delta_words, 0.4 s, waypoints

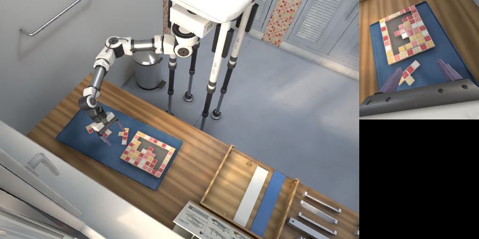R -259 1190 610, 50 78 -37, -59 0 -80, 90. Base. Camera 1263, 4 85 52, 100 -5 0

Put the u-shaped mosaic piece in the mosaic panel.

R left 140 down 15 away 90 tipaway 1 cw 16 tipleft 1 B500500500
